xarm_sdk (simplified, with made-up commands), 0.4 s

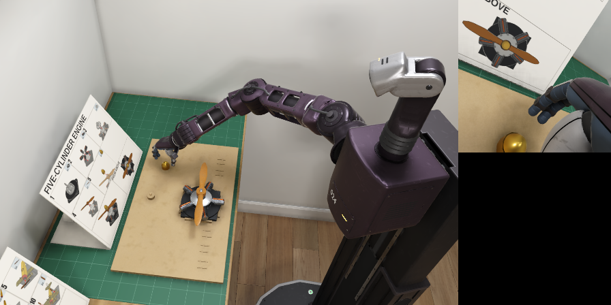R 472 -538 55, 1 0 -100, 71 -70 0, 56, tips 13 5 105, 20 74 105, 5 74 105, -9 34 55, -18 33 50. Base. Camera 549 476 1179, -20 -65 -73, -97 24 5
arm.set_servo_cartesian([472.1, -537.7, 54.9, 179.8, -0.4, 45.6])
arm.set_gripper_position(592)
arm.move_thumb(12.8, 5.1, 104.6)
arm.move_index(20.2, 73.6, 105.1)
arm.move_middle(5.3, 74.1, 105.3)
arm.move_ring(-8.5, 34.2, 55.1)
arm.move_little(-18.3, 32.9, 50.0)
base.move(0.0, 0.0, 0.0)

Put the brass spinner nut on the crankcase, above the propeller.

arm.set_servo_cartesian([471.6, -537.3, 47.4, 180.1, 0.0, 45.7])
arm.set_gripper_position(492)
arm.move_thumb(12.8, 10.1, 104.6)
arm.move_index(20.2, 67.6, 105.1)
arm.move_middle(5.3, 69.0, 105.3)
arm.move_ring(-8.6, 34.3, 54.7)
arm.move_little(-18.0, 32.8, 49.9)
base.move(-0.1, 0.0, 0.0)
